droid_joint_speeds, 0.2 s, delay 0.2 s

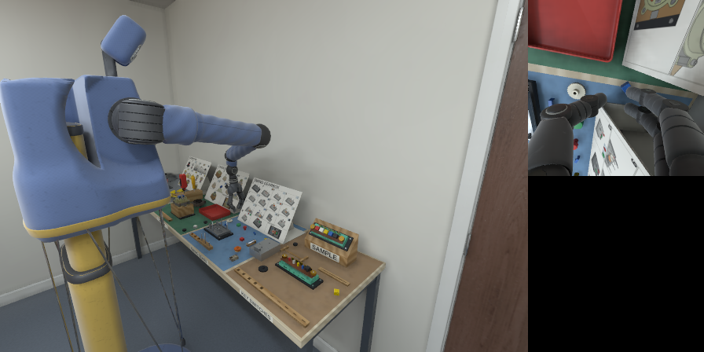R joints 82 -4 -111 76 -72 -7 163, 732 198 67, 6 -7 -100, 99 13 5, 30, tips 0 -27 176, 15 26 178, -15 25 178. Torso joints 913. Base. Camera -179 -1102 720, 64 72 -26, 75 -67 -1

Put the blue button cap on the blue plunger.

[-0.02, -0.04, -0.03, -0.11, 0.01, 0.02, -0.12, 0.80, 0.000, 0.000, 0.000, 0.000, 0.000, 0.000, 0.000, 0.000, 0.000, 0.001, 0.000, 0.000, 0.00]
